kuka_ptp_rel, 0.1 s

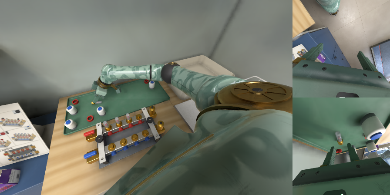R joints 69 32 -74 81 94 -59 -1, 591 -79 958, 32 54 -78, -86 51 0, 38. L joints 88 119 -69 137 -118 121 -173, 204 463 1123, 1 1 -100, -50 87 0, 110. Torso joints 378. Base. Head -42 50. Camera 110 -51 1411, 48 -43 -77, -67 -74 0

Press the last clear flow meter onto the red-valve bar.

R: PTP_REL {A1 -0.77, A2 -0.35, A3 -0.20, A4 -0.46, A5 -1.57, A6 1.08, A7 0.68}
